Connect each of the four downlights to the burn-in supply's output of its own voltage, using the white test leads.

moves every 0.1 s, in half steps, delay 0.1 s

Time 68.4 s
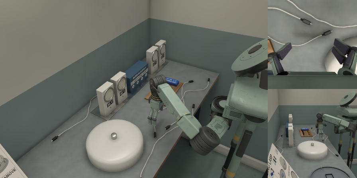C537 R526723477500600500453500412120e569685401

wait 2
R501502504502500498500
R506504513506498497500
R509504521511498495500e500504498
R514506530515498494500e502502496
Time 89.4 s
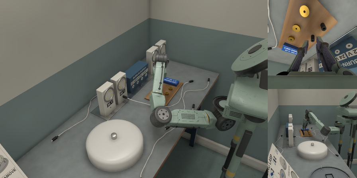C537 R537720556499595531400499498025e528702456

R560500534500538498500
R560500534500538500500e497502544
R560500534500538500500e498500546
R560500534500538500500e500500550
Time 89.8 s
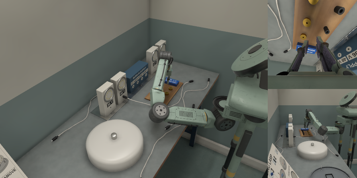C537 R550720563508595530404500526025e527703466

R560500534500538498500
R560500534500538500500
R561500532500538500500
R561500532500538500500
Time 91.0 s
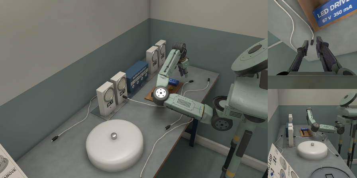C537 R588720584528595514455500589025e534704504

R557528531500518500500e523506545
R536524521500508500500
R517514510
hold
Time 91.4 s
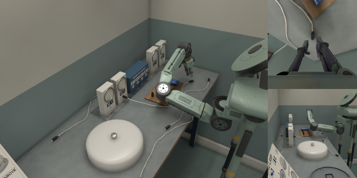C537 R599725590529595509468501595025e539705514

R502500500
hold
R500502500
R498508500
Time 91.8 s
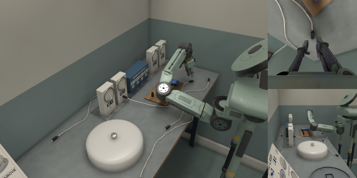C537 R600726590529595509468501595025e539706515

R498516500
R498528500
R498538500
R498542498
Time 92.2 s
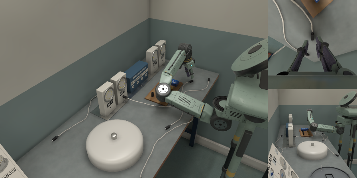C537 R600728590529595509468500595025e539708514

R498540498
R498530500502500500500e493514491
R500522500e497508496
R500512500e498504498
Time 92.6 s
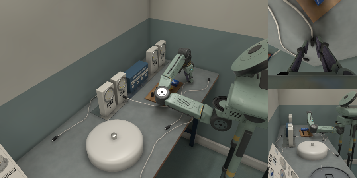C537 R600737590529595510468500595025e537713513

Re500502500
hold
hold
R500500500500500500475
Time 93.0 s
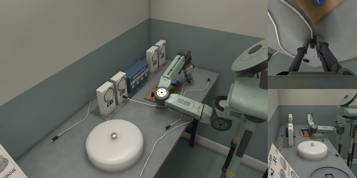C537 R600738590529595510468500595025e537713512

hold
hold
hold
hold
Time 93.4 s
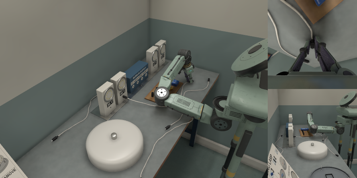C537 R600739590529595510468500595014e537713512

hold
hold
hold
hold
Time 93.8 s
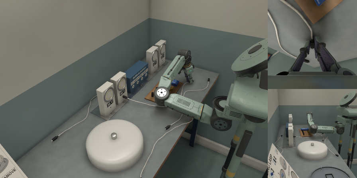C537 R600739590529595510468500595013e537713512

hold
R500486500
R500466500
R496440501500492500500
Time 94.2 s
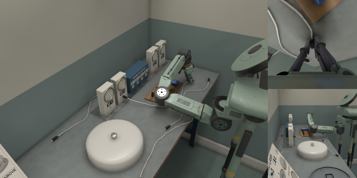C537 R600737590529595510468500595013e537713513

R492422501498484500500e508452501
R486416502500474500500e505444491
R481424504500466500500e504444484
R475434503500462500500e502454482
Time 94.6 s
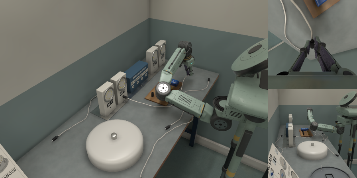C537 R597721590527595514455500589013e538704513

R471438504500462500500e504454482
R467442504500464500500e504458482
R465446506500464500500e504460480
R461448505500462500500e504462480
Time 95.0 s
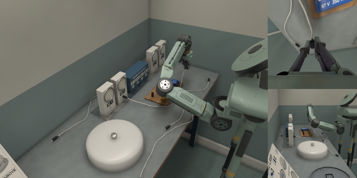C537 R592710591523595520435500576013e539694509

R459450507500462500500e506462481
R455452506502462498500
R453454506506462497500
R451456506509462495500
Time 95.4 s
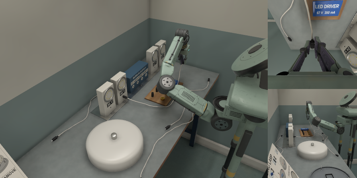C537 R582698593517595527415500553013e540686505

R451456508511462495500
R448456510510462497500
R447460507510462497500e502474470
R445464507508462499500
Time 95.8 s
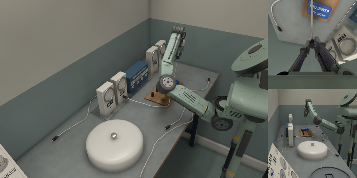C537 R573690594512592537405500531013e540682500

R442466509508462499500
R440472511508462501500e500498498
R438484512506462501500e499506506
R436502514500462500500e501500506
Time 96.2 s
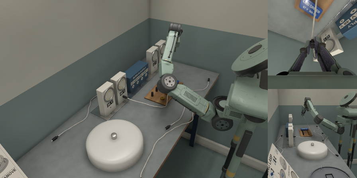C537 R560682596500590544400500501013e541678496

R440518515496462500500
R452534512492462499500
R460550511488462499500
R465558508486462496500
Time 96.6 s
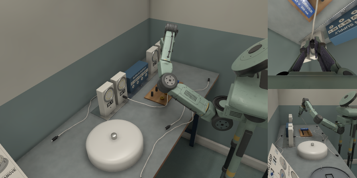C537 R549686598491591541403501477013e541678498

R467560504487462494500
R469560502489462495500e502508514
R470560500492462497500e499508506
R472558499496462498500e494512499
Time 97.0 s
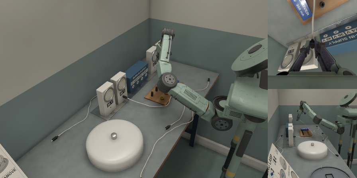C537 R541700599484595527414500448013e542680502

R470560496498462500500
R470562496500464500500
R468562494500464500500
R467570492500468500500
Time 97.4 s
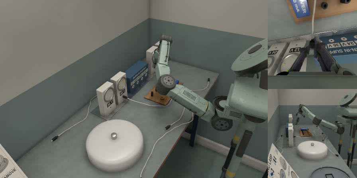C537 R536711599478595522429500430013e540684501

R465574492500474500500e483526488
R471564492500486500500e486522486
R479544491500494500500
R491524495
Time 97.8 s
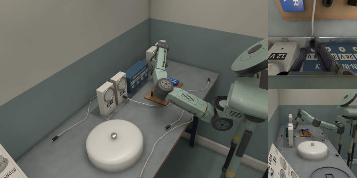C537 R529726597475595517443500417013e537689499

hold
hold
R500498500
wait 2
R496498503
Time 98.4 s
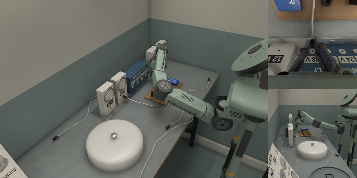C537 R528728597475595517444500417013e536691498

R489498507
R487500508
R489502507
R491500507
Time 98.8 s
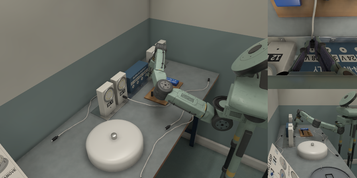C537 R526728598475595517444500417013e536691500

R491500507
R489500509502500502500
R485502510
R480502514503500504500
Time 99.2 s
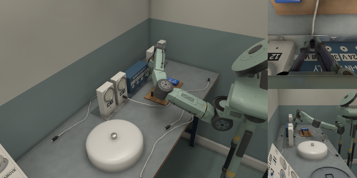C537 R524728599475595517444500417013e537691501

R478504515505500505500
hold
hold
hold
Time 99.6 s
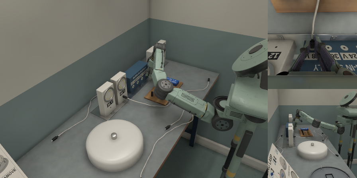C537 R524728599475595517444500417013e537692502

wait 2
R485504510505500507500
hold
R485504510
hold
